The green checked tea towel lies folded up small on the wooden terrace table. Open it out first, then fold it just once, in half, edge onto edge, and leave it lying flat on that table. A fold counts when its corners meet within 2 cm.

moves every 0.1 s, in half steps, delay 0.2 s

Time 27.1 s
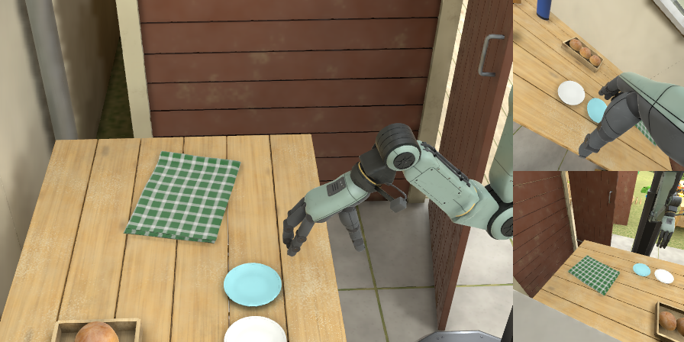C539 R531758508500600500400500496115t519487648i527625649m505626650r484626645e626755531

hold
R479498519500502500500t500503501i500496501m500496500r500496500
R449496545500504500500t500507501i500493501m500493500r500493500
R427494562500506500500t500510501i500491500m500490500r500490500
R421494567500506500500t500511500i500491500m500490500r500490500
R424492568501506501500t500510500i500491500m500489500r500490500
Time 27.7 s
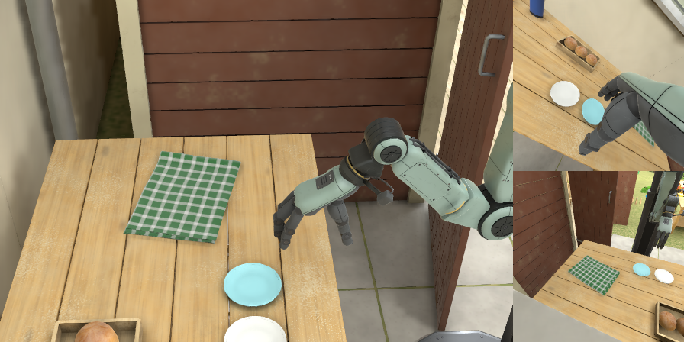C539 R524758514500600500400500498108t520493649i527619650m505620650r484620645e622755530

R425492566501506501500t500510500i500490500m500489500r500490500
R425492566501506501500t500510500i500489500m500489500r500489500
R425494566501506501500t500511500i500489500m500490500r500489500
R424494565500506503500t500510500i500490500m500490500r500489500
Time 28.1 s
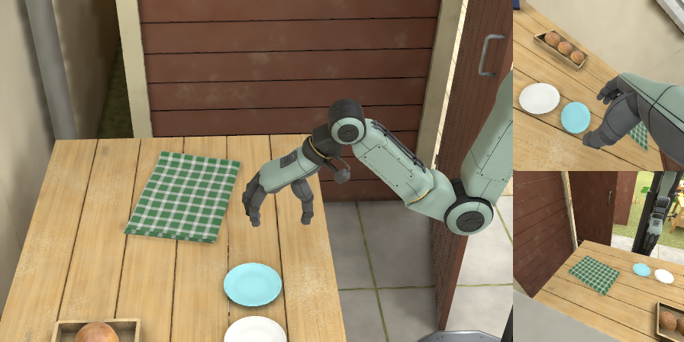C539 R507756529501600500400501503081t520506649i527606650m505606650r484607645e606753532

R422494566500508503500t500510500i500490500m500489500r500490500
R424492565501508501500t500508500i500495500m500495500r500495500
R425492566501506501500t500502500i500496500m500495500r500496500
R425494566503506503500t500502500m500498500
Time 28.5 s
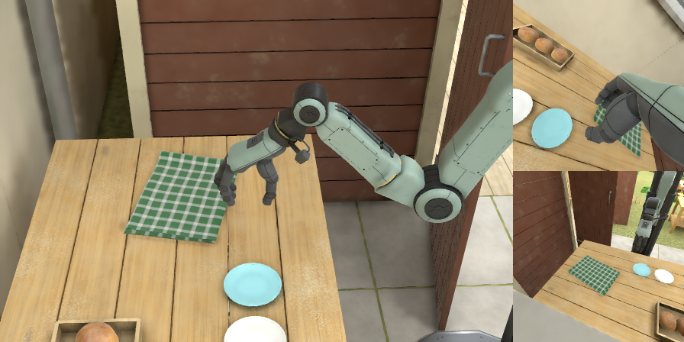C539 R488755545501600499400501508053t520520649i527592650m505592650r484593645e588746538

R424494565503506503500t500502500i500496500
R424492565501506501500t501511498i500492499m500496499
R424492565500506503500t500501500i500499500m500499500
R424494565500506503500i500503500m500501500
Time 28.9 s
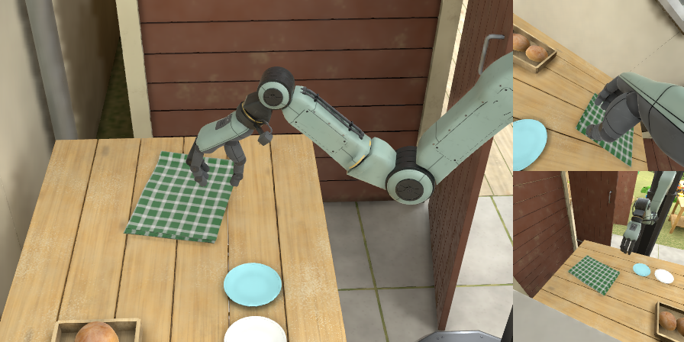C539 R473753558500600500401500512048t520522649i527589650m505590650r484591646e578741543

R424494565501506501500
R424494565503508503500i500502500m500501500
R424494565501508504500
R444494546
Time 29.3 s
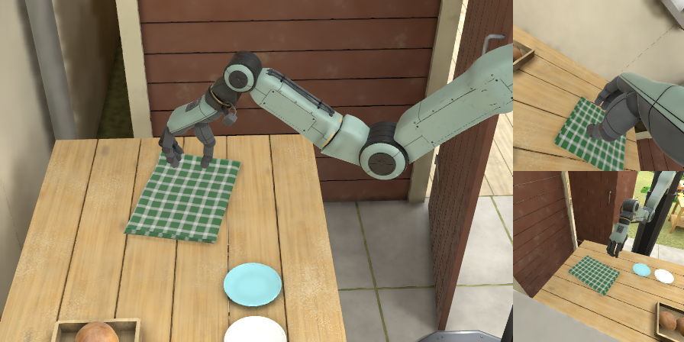C539 R457752573501600500401501516048t520523649i527590650m505590650r484591645e565730550

R475496520
hold
hold
hold
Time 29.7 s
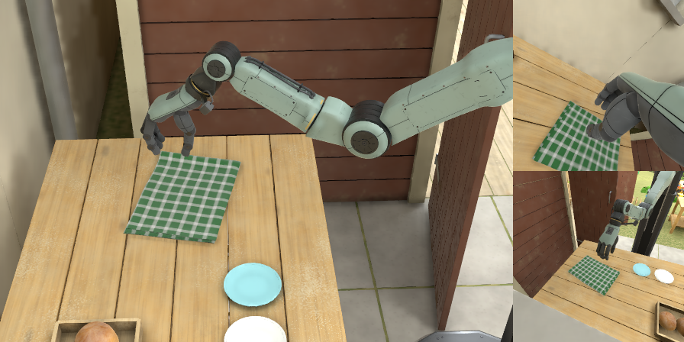C539 R447751581500600499402500519048t520523649i527590650m505590650r484591645e556720556

hold
hold
hold
hold
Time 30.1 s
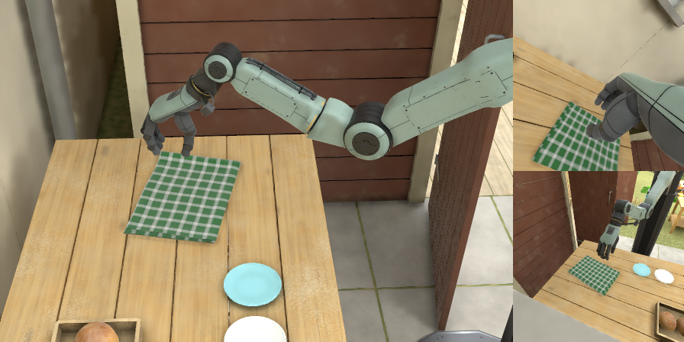C539 R447751581499600500402499519048t520523649i527590650m505590650r484591645e556721555

R500506500e499506499
R500518500e499518499
R500530500e499530499
R500540500e499538499
R500550500e501542499
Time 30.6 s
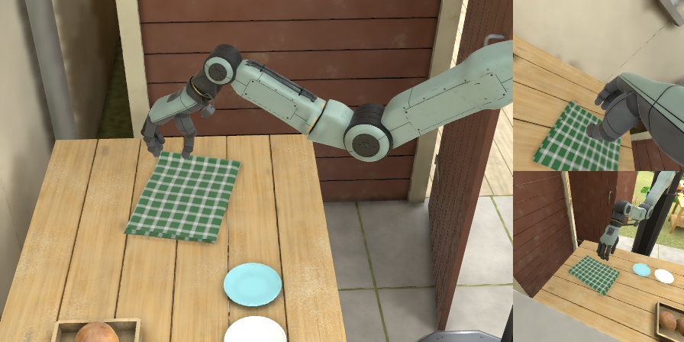C539 R447753581499600500402499519048t520523649i527590650m505590650r484591645e556723555

R500548500e501542499
R500542500e499540499
R500538500e499540499
R500538500e499540499
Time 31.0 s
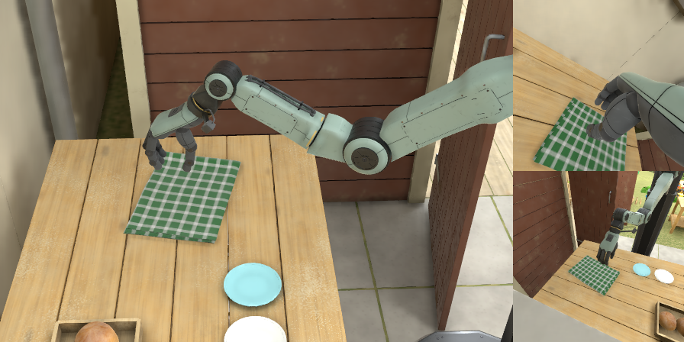C539 R447763581499600500402499519048t520523649i527590650m505590650r484591645e557731555

R500540500e499540499
R500540500e499540499
R501538499e499540499
R501538499e499540499
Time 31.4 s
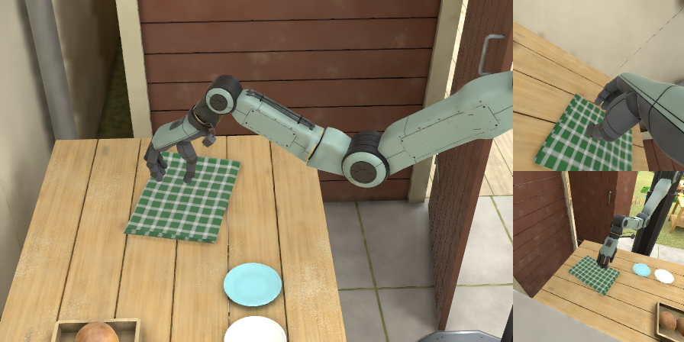C539 R447772581499600500402499519048t520523649i527590650m505590650r484591645e557740555

R500538500e499538499
R500538500e499538499
R500538500e499538499
R500540500e499538499
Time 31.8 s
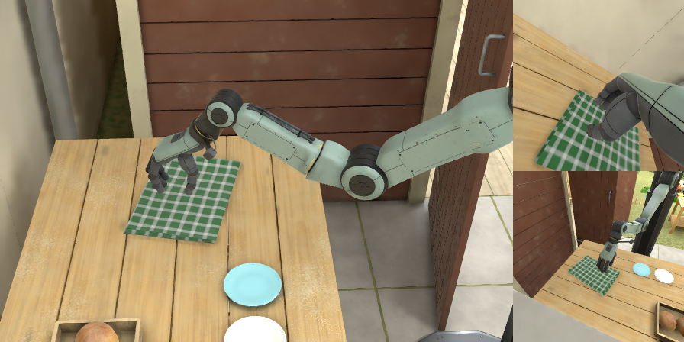C539 R447781581499600500402499519048t520523649i527590650m505590650r484591645e557749555

R500536500e499538499
R500536500e499538499
R500532500e497536500
R500524500e496532501
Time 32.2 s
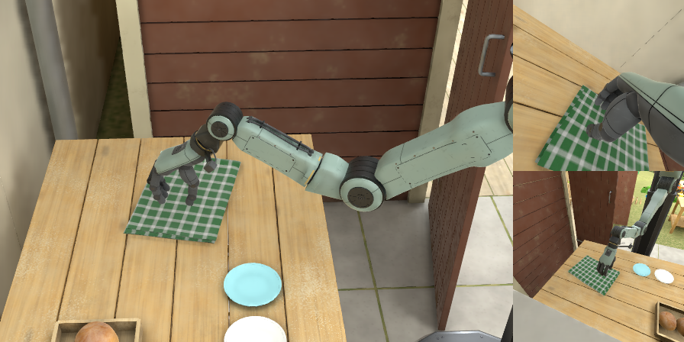C539 R447790581499600500402499519048t520523649i527590650m505590650r484591645e557760555

R500510500e497518500
hold
hold
hold
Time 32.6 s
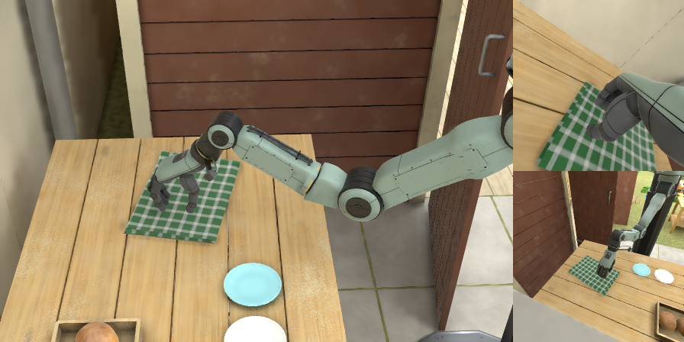C539 R447795581499600500402499519048t520523649i527590650m505590650r484591645e556764555

hold
R499530499501500499500
R499556499
R500554500
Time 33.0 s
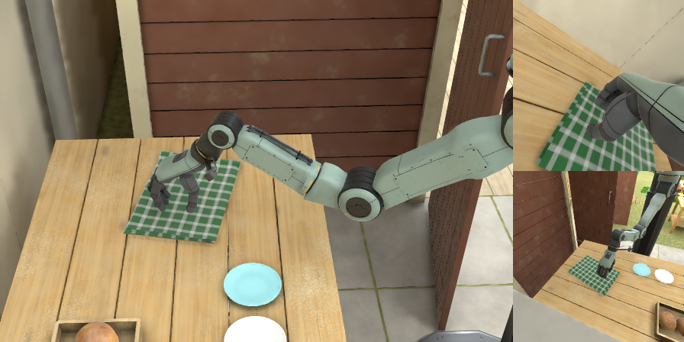C539 R447795581499600500402499519048t520523649i527590650m505590650r484591645e556764555

R500536500500502500500
R500526500
R501520499
R501520499
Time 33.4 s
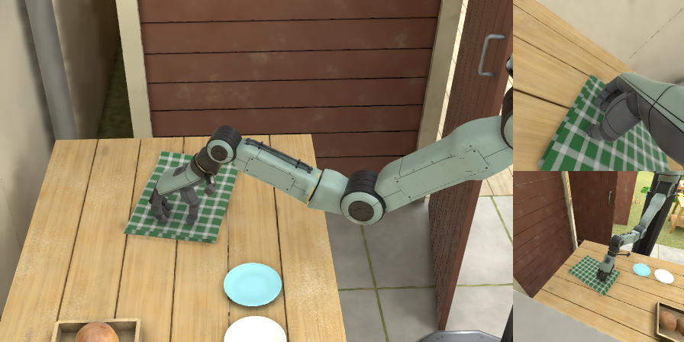C539 R447805581500600501402499520048t519522649i527589650m505590649r484591645e558766554

hold
hold
hold
R501520469500496500500t501501500m500501501
R500518441500494500500
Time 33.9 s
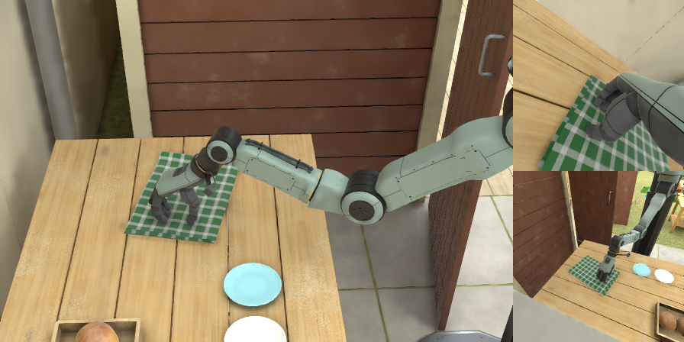C539 R447805581500600501402499520048t519522649i527589650m505589649r484591645e558766554

R500516426499494499500
R500514424499494499500
R500514424499494499500t504500500
R499512425499494499500
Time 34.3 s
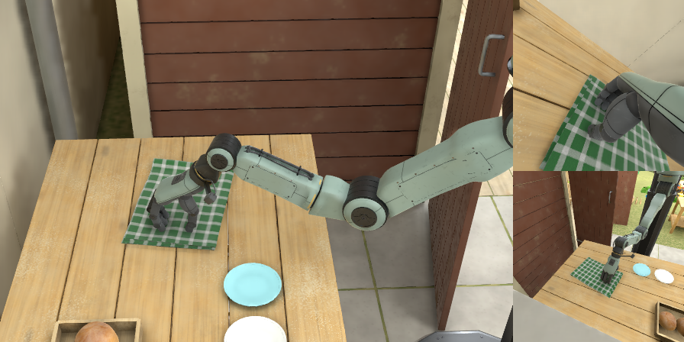C539 R447805570499600501401499516047t517523648i527590650m505590650r484591645e559768548

R499510425499494499500t504499500i501500500
R501510431499494499500t504499501
R500510456
R501510483t503499501
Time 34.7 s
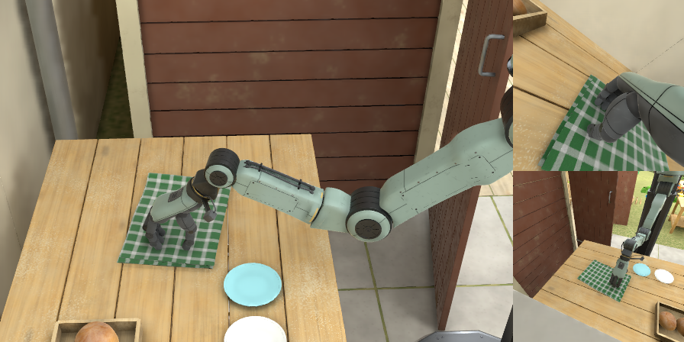C539 R446805556499600501401499512047t519523648i527590650m505590650r484591645e559770543

R502510496
hold
R502506496499502499500
R507488496499514499500t502499500
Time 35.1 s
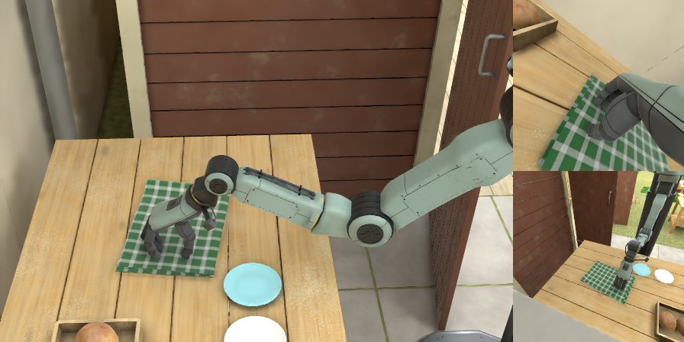C539 R446805551499600501401499511048t520523649i528590650m505590650r484591645e559770541

R513470496499528499500
R514470498500536500500t499500500
R513484499500538500500t498500500i499500500
R513496499500536500500
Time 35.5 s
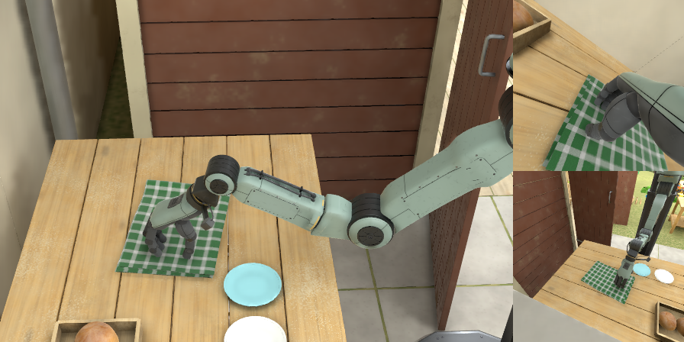C539 R447802550500600500402500522049t522522649i528590650m505590650r484591645e559771539

R516500499500536500500
R517502498501538499500
R516500496501538499500
R516498499500538500500
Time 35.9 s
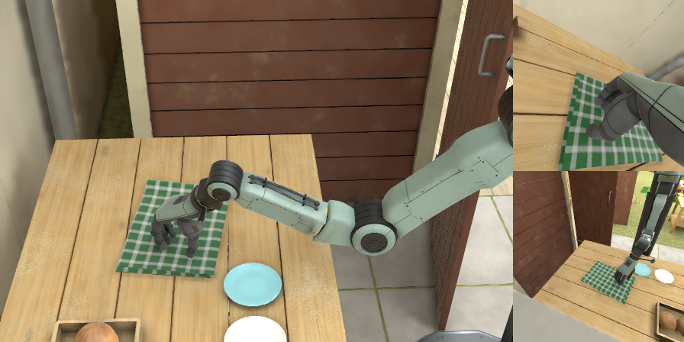C539 R451800550500600500412500548049t520522649i527590650m505590650r484591645e560772535

R516500499499536499500
R516500499500536497500
R516500496501538499500
R516502496501538499500
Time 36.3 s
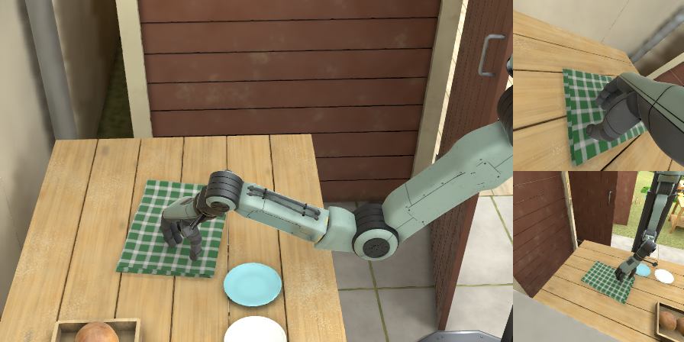C539 R454800550500600499430501571049t520522649i527590650m505590650r484591645e560771532

R516502499500536500500
R516500499500536500500
R517500498501536499500
R516502496500536497500
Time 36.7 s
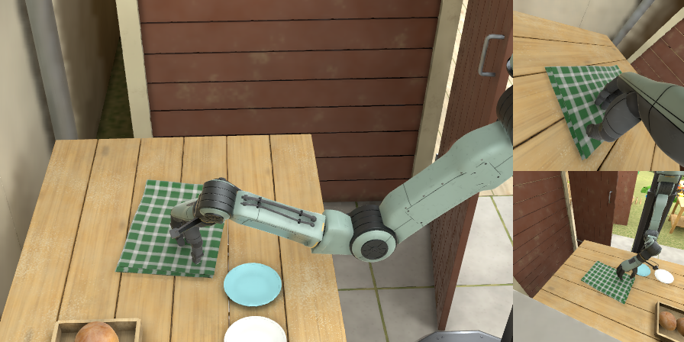C539 R458800549500600499456501590049t520522649i527590650m505590650r484591645e557769528

R516502496499538499500
R516500499500538500500
R516500499500536500500
R516500499500536500500
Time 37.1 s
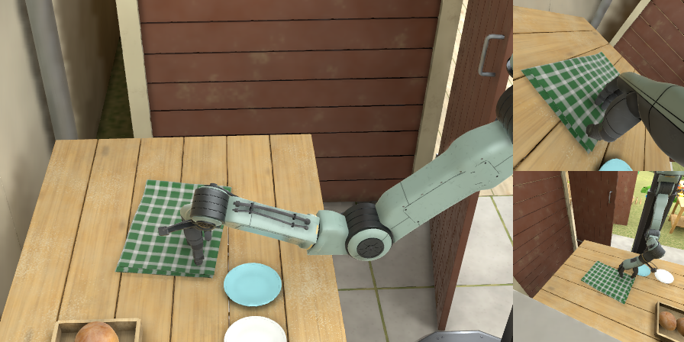C539 R461800549500600499480501598049t520522649i527590650m505590650r484591645e554766526

R516500499500534497500
R510500499500522497500
hold
R500500500
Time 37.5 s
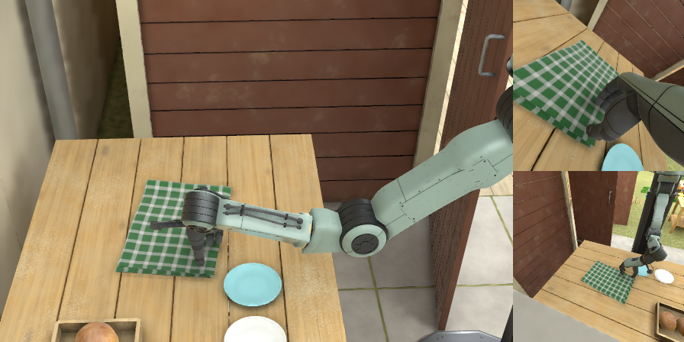C539 R465801549500600499508501600049t520522649i527590650m505590650r484591645e551761525

hold
hold
R499514499
R500526497
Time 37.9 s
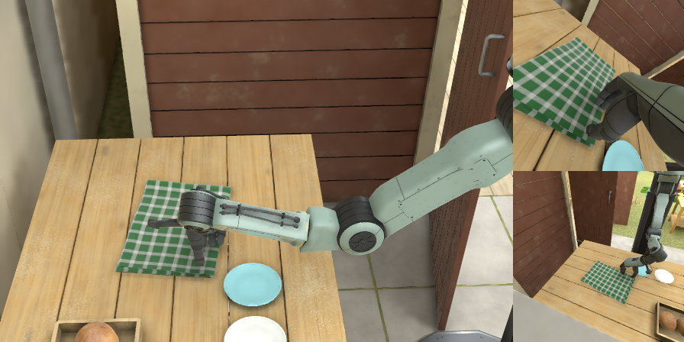C539 R465801548500600499511501599049t520522649i527590650m505590650r484591645e550760525

R502524496
R501516499
hold
R500508500m500499499
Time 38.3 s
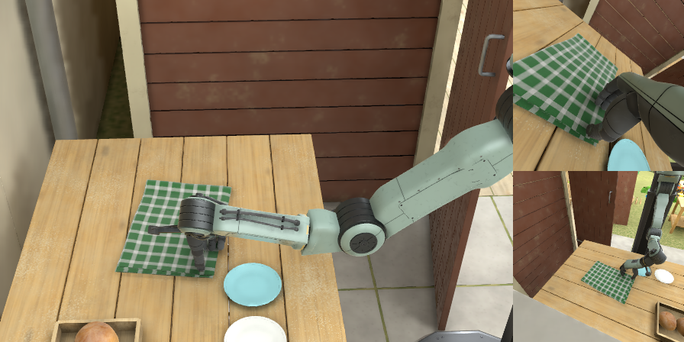C539 R465805548500600499511501599048t520523649i527590650m505590650r484591645e550761525

Rt499500500
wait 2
R501504499i501500500
R501502499
hold
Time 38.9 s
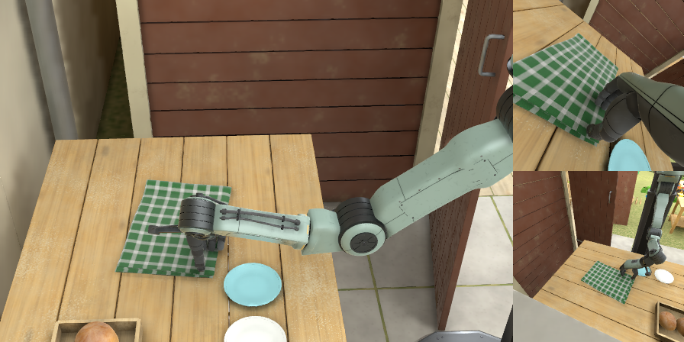C539 R465805548500600499511501599048t519523649i527590650m505590649r484591645e550761525

hold
R501502501t500503500i500497500m500497500r500496500
Rt500505500i500495500m500496500r500495500
Rm500496500r500495500
Rt500505500i500495500m500496500r500495500
Rt500505500i500495500m500496501r500495500
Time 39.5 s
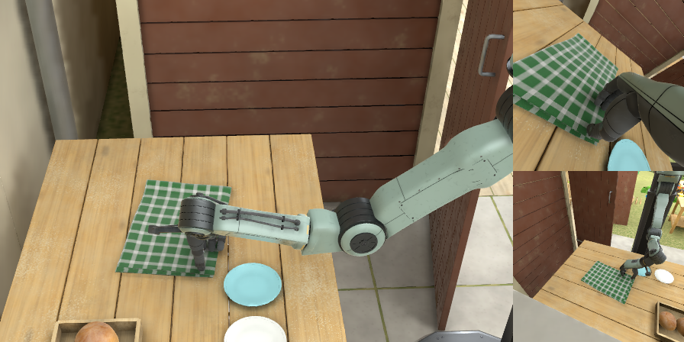C539 R465805548500600499511501599044t519525649i528587650m505587649r484587645e551761525

R500502500t500505500i500495500m500496501r500495500
Rt500505500i500495500m500495500r500495500
Rt500506500i500495500m500494500r500495500
Rt500506500i500494500m500494500r500495500
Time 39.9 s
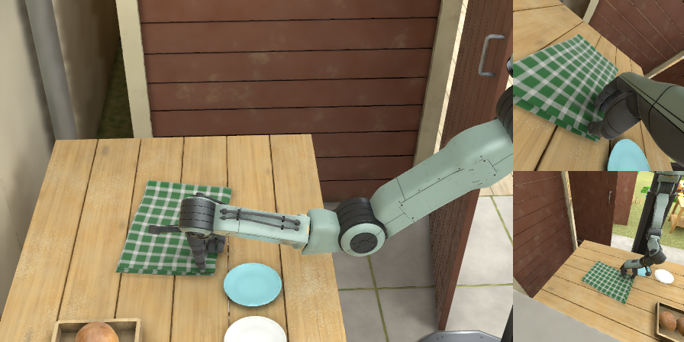C539 R465804548500600499511501599034t519529649i528582650m505582650r484581645e551761525

Rt500506500i500494500m500495500r500495500
Rt500506500i500494500m500494500r500495500
Rt500507500i500494500m500494500r500495500
Rt500508499i500493499m500494499r500495500
